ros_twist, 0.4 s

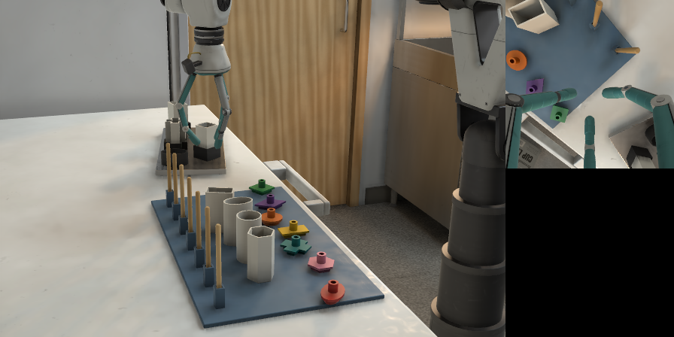R 512 -261 1004, 0 -1 -100, 22 -98 1, 43, tips 0 -28 200, 24 13 200, -24 14 199. Base. Camera 903 1022 1425, -33 -88 -34, -94 35 0

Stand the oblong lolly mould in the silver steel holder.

twist: {linear: {x: 0.060, y: 0.229, z: -0.012}, angular: {x: 0.02, y: 0.01, z: -0.25}}
gripper: {position: 0.043}
thumb: {thumb_x: 0.000, thumb_y: 0.000, thumb_z: 0.000}
index: {index_x: 0.000, index_y: 0.000, index_z: 0.000}
middle: {middle_x: 0.000, middle_y: 0.000, middle_z: 0.000}
cmd_vel: {linear: {x: 0.000, y: 0.000}, angular: {z: 0.000}}
